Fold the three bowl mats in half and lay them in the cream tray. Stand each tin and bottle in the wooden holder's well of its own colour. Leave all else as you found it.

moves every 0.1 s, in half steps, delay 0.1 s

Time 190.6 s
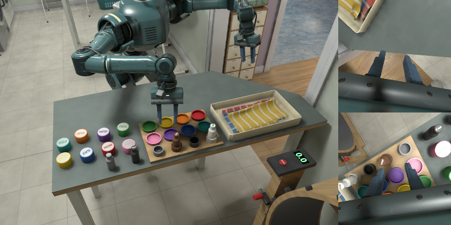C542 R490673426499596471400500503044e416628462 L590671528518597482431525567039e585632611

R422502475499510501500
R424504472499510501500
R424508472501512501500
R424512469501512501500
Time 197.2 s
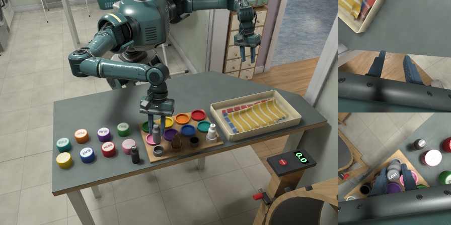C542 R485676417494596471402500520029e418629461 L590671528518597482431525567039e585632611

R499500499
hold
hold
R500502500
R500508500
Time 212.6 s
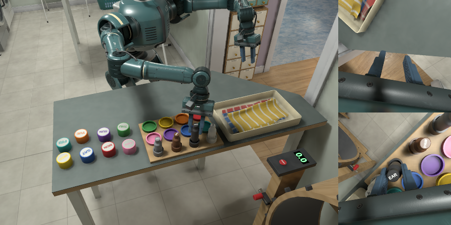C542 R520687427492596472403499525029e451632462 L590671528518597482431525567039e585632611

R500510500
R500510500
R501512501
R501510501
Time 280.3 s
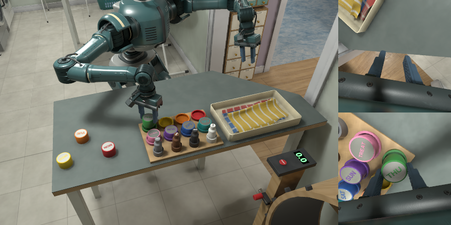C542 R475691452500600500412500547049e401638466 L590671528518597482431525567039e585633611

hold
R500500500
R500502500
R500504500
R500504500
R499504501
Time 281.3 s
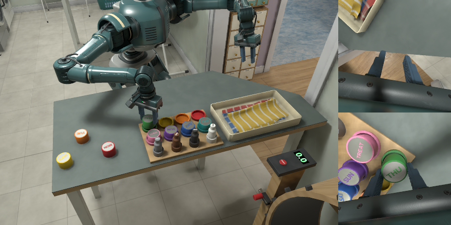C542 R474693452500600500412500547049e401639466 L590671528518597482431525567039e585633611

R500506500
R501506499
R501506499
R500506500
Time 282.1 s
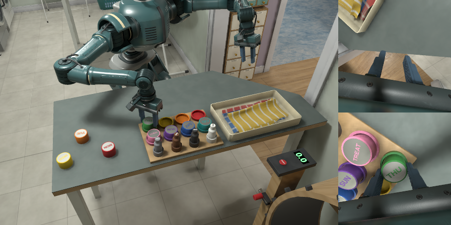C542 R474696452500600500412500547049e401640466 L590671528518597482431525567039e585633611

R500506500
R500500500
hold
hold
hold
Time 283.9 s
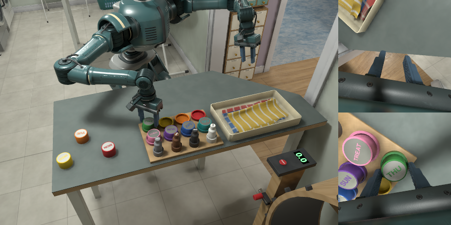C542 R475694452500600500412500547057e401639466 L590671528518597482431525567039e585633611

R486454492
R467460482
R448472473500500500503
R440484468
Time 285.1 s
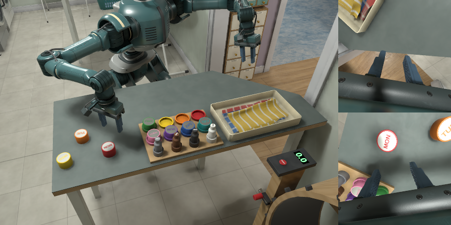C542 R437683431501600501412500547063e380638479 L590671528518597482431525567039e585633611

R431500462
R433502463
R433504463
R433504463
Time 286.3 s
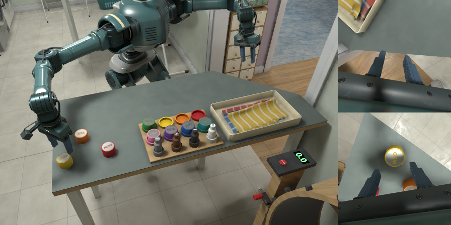C542 R398686409501600500412501547063e378638482 L590671528518597482431525567039e585633611

R496500499
hold
hold
R501504499
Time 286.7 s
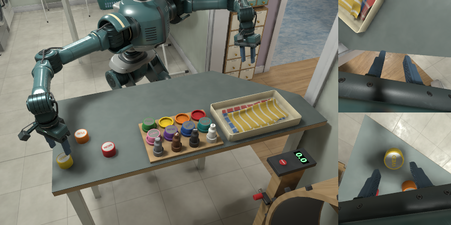C542 R397686409500600500412500547063e378638482 L590671528518597482431525567039e585633611

R500510497
R500516497
R500520500501500501500
R500526500
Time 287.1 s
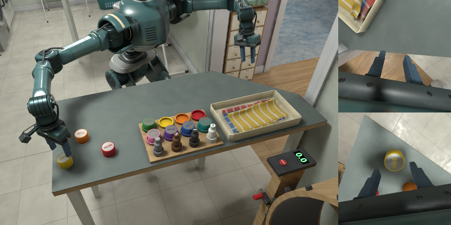C542 R397689409500600500412500547063e378638481 L590671528518597482431525567039e585633611

R499528499
R499528499
R500528500
R503526500
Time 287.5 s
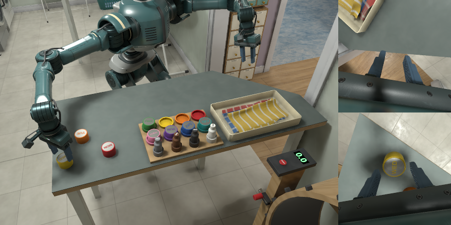C542 R397696409500600501412500547063e379639481 L590671528518597482431525567039e585633611

R500522500
R500518500
R500512500
hold
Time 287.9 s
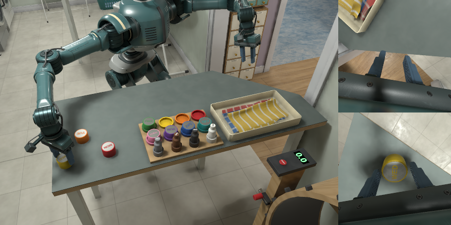C542 R397700409500600500412500547063e379639481 L590671528518597482431525567039e585633611

hold
R500500500
hold
R500500500500500500494
hold
R500500500500500500494
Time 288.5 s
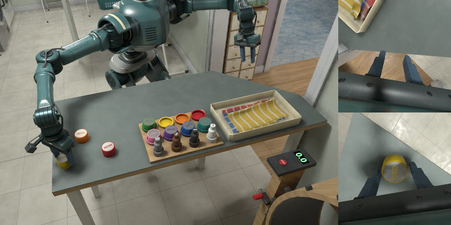C542 R397700409500600500412500547057e379639481 L590671528518597482431525567039e585633611

hold
R500500500500500500494
hold
hold
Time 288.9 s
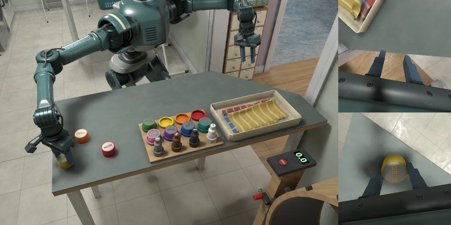C542 R397700409500600500412500547050e379639481 L590671528518597482431525567039e585633611

hold
R500488500500500500494
R500472500
R500458500
R501448501
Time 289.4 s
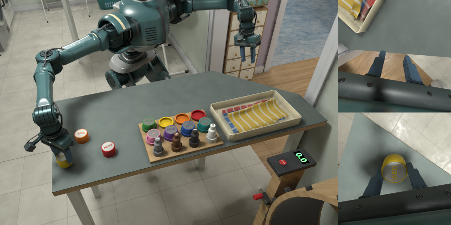C542 R397696409500600500412500547050e379638481 L590671528518597482431525567039e585633611

R516440507
R532438516
R546456524
R554478527
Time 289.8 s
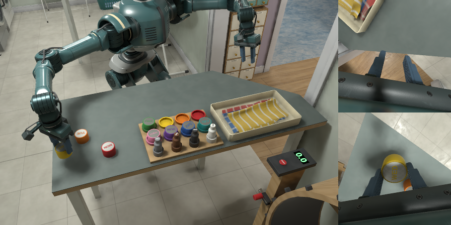C542 R402683411500600500412500547050e378638482 L590671528518597482431525567039e585633611

R557492527500500500500
R557496530
R560496532
R563496532
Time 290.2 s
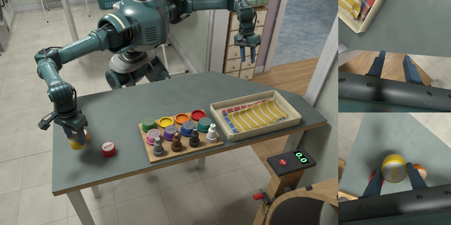C542 R415681418499600500412499547050e378638482 L590671528518597482431525567039e585633611

R566498532499500499500
R566498532
R567496534
R570498534
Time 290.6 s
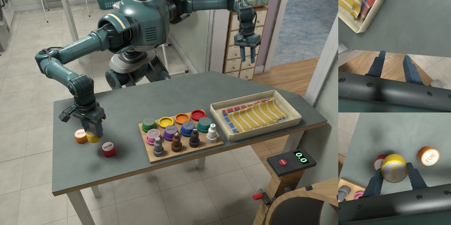C542 R430681425500600499412500547050e380638480 L590671528518597482431525567039e585633611

R570498534
R572498535
R570498536
R573498536
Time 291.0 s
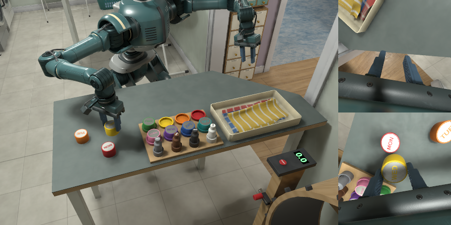C542 R445680433500600500412500547050e386638475 L590671528518597482431525567039e585633611

R573498536e535494475 Le499500501
R573498536e539492476
R573498536e542494476 Le499500499
R570500536e546496475
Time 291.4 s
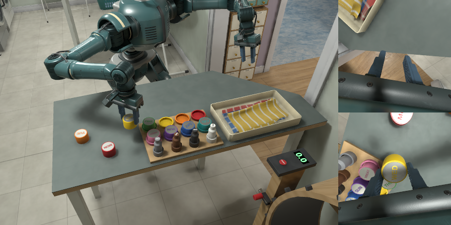C542 R462680441499600500412500547050e395637469 L590671528518597482431525567039e585633611

R572498535
R569500535499500499500
R569500535
R566500532
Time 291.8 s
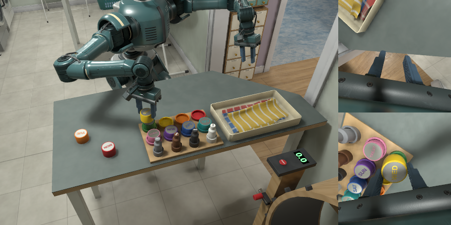C542 R477680449500600499412500547050e406637464 L590671528518597482431525567039e585633611

R560506530
R550512526
R537512519
R526508514
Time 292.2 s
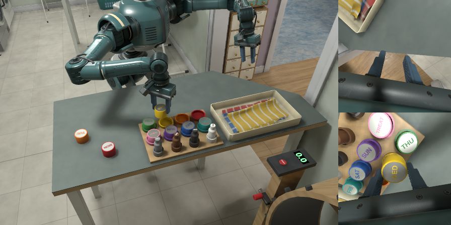C542 R490682456500600499412500547050e416637461 L590671528518597482431525567039e585633611

R513504507
hold
hold
hold
R500502500
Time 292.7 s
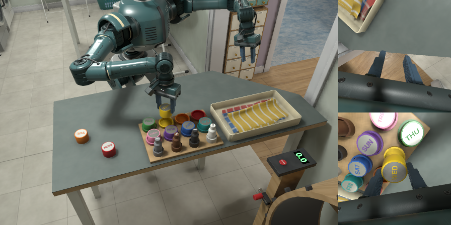C542 R492683457500600500412500547050e418637461 L590671528518597482431525567039e585633611

R500506500
R500512500
R500516500
R499520499
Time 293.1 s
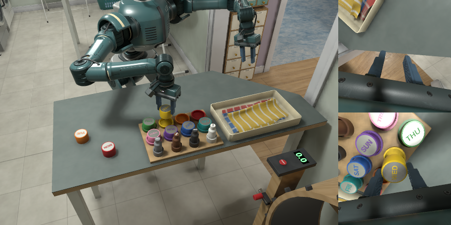C542 R492685457500600500412500547050e418638461 L590671528518597482431525567039e585633611

R499522499
R500522500
R500518500
R500514500
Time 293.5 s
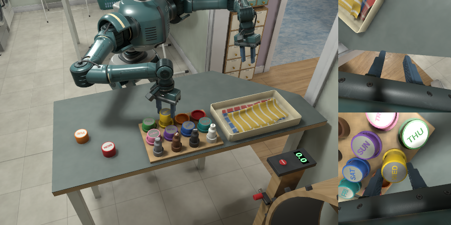C542 R492690457500600500412500547050e417639461 L590671528518597482431525567039e585633611

R500508500e499496499
R500504500e497494500
hold
hold
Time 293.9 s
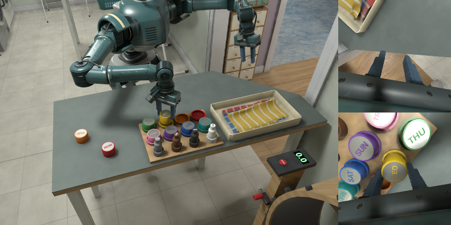C542 R492691457500600500412500547050e417639461 L590671528518597482431525567039e585633611

hold
R500500500
R499502499
R499504499
R500504500
R500504500
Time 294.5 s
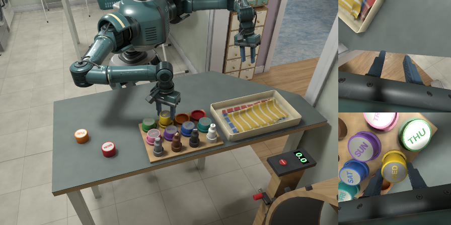C542 R492692457500600500412500547050e417639461 L590671528518597482431525567039e585633611

R500504500
R500506500
R500506500
R500506500
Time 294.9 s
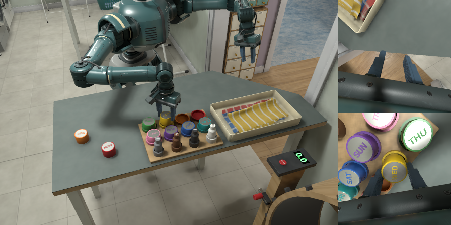C542 R492693457500600500412500547050e417640461 L590671528518597482431525567039e585633611

R500506500
R500508500
R500508500
R500506500
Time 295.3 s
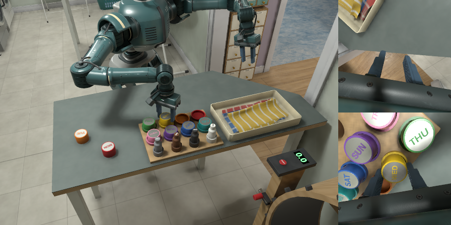C542 R492695457500600500412500547050e417640461 L590671528518597482431525567039e585633611

R500506500
R500506500
R500506500
R500508500
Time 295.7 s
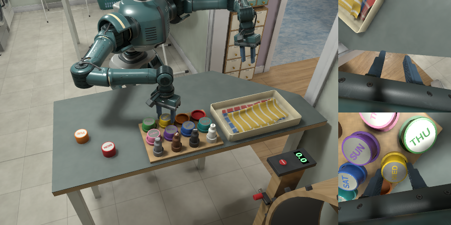C542 R492696457500600500412500547050e417641461 L590671528518597482431525567039e585633611

R500508500
R500500500
hold
hold
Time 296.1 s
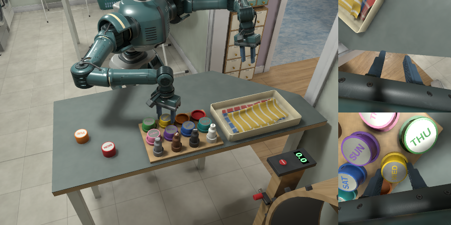C542 R492697457500600500412500547050e417641461 L590671528518597482431525567039e585633611

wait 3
R500500500500500500510
R500500500501500499508
hold
hold
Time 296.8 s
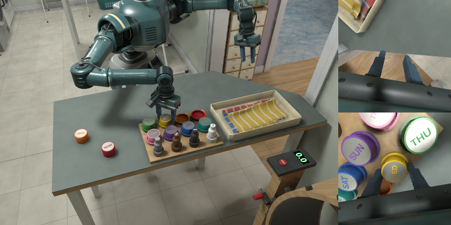C542 R492697457500600500412500547058e417641461 L590671528518597482431525567039e585633611

hold
hold
R500486500499500501500
R499472501
R494460500
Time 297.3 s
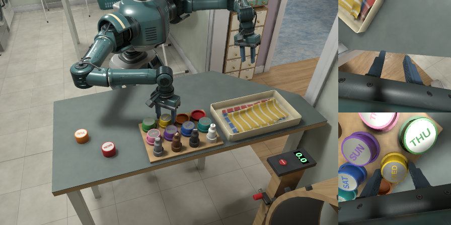C542 R492695457500600500412500547058e417640461 L590671528518597482431525567039e585633611

R486454498
R464460494
R446470490
R435484487
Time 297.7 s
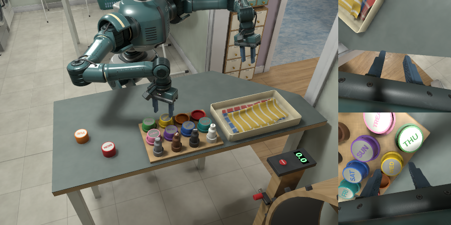C542 R486686456500600499412500547058e410638463 L590671528518597482431525567039e585633611

R430492486500500500503
R426496485
R423498485501500501503
R420498485
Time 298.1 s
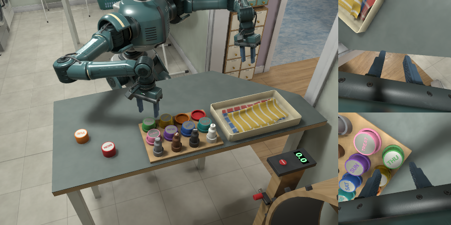C542 R470684452500600499412501547062e395638469 L590671528518597482431525567039e585633611

R420498485
R422500486
R422500486
R423500485
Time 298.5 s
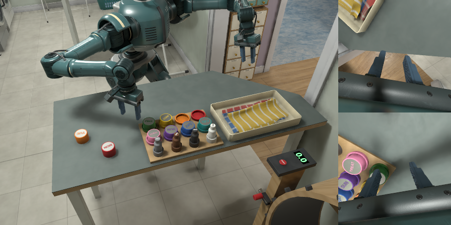C542 R453684449500600500412500547062e382638478 L590671528518597482431525567039e585633611

R425500483
R425502483
R426504485e464506538
R425504486e467508538
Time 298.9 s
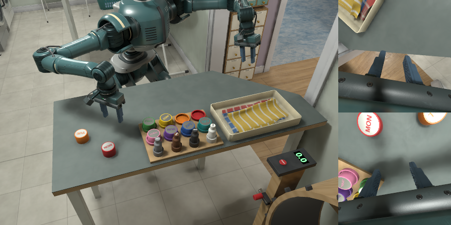C542 R436684446500600500412500547062e372638488 L590671528518597482431525567039e585633611

R426504488501500501500e470504538
R426506488e474500536
R428506486e477500536
R433506486e481502532
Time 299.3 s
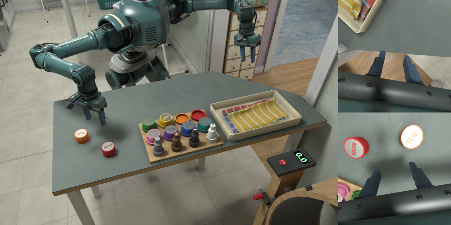C542 R419685443500600500412500547062e366639497 L590671528518597482431525567039e585633611

R445506489e485502524
R457504493e489500517
R470504494e493500510
R484502496e497500506
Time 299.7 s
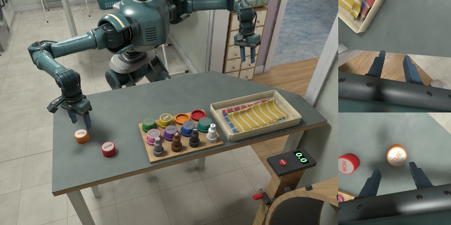C542 R408686440500600500412500547062e364639501 L590671528518597482431525567039e585633611

Re499500501
hold
hold
R500504500
R501510499
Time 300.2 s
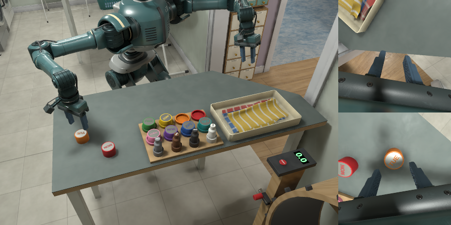C542 R406686440500600500412500547062e364639501 L590671528518597482431525567039e585633611

R501516499
R500522497
R499526499
R500528500
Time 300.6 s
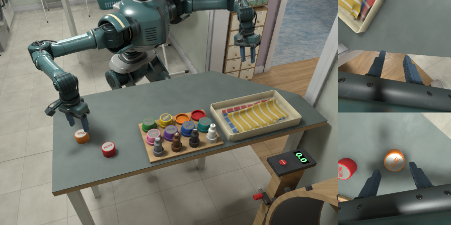C542 R406690439500600500412500547062e364639501 L590671528518597482431525567039e585633611

R500528500
R500528500
R500526500
R500522500
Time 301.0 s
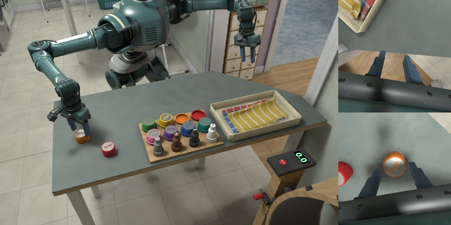C542 R406697439500600500412500547062e364639501 L590671528518597482431525567039e585633611

R500518500e499506499
R500512500e499506499
Re499502499
hold
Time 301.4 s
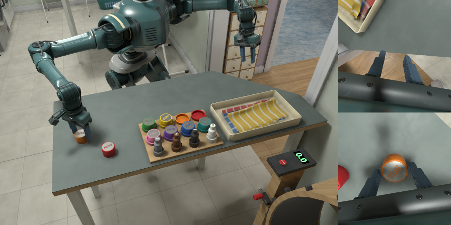C542 R406700439500600500412500547062e364639501 L590671528518597482431525567039e585633611

R500500500
hold
R500500500500500500494
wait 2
R500500500500500500494
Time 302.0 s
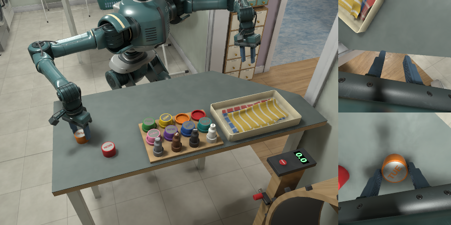C542 R406700439500600500412500547056e364639501 L590671528518597482431525567039e585633611

hold
R500500500500500500494
hold
R500500500500500500494
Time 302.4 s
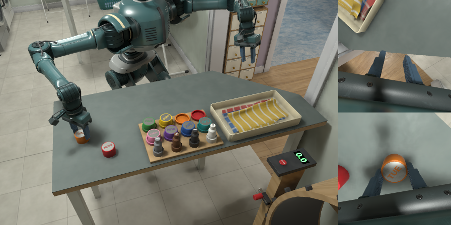C542 R406700439500600500412500547050e364639501 L590671528518597482431525567039e585633611

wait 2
R500488500
R500474500
R500458500
R503448500
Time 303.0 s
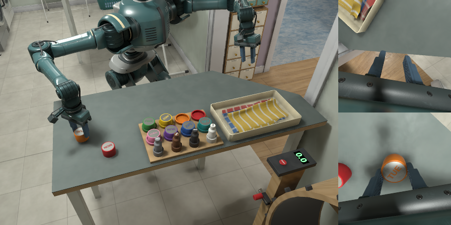C542 R406695439500600500412500547050e364639501 L590671528518597482431525567039e585633611

R518440504
R536440509e508504480
R548456510e515504476
R558476511e518502473
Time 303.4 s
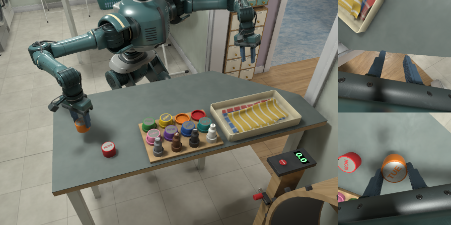C542 R413683441500600500412500547050e365639498 L590671528518597482431525567039e585633611

R563490513
R564496514
R565498515
R568498515
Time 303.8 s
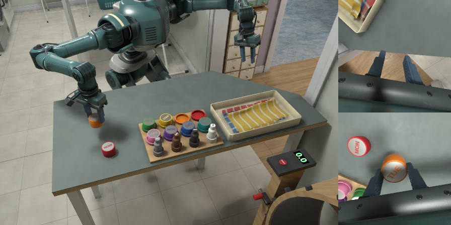C542 R428681444499600500412499547050e370639491 L590671528518597482431525567039e585633611

R571496515500500497500
R572496514
R574498515
R575498517
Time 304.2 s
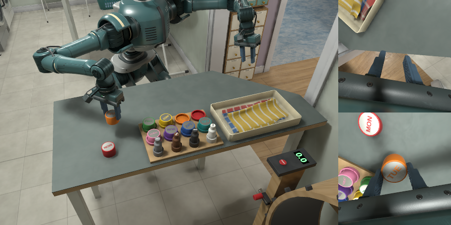C542 R444681448500600500412500547050e378638482 L590671528518597482431525567039e585633611

R577498518
R578498516
R578498516
R578498516
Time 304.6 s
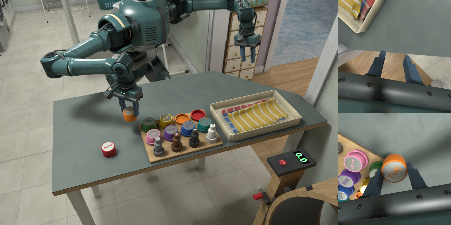C542 R461680452500600500412500547050e390638472 L590671528518597482431525567039e585633611

R578498516
R578498516e566494469
R578498516499500499500e569492471
R578500516e567492476
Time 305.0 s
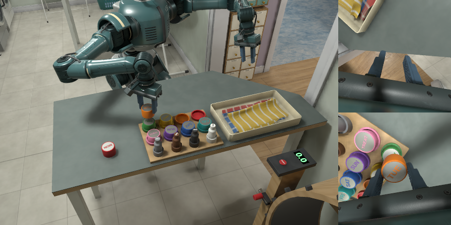C542 R479680455500600500412500547050e405637465 L590671528518597482431525567039e585633611

R577500518e570494478
R575498517e573500481
R575498517e572500485
R571502515e569494491
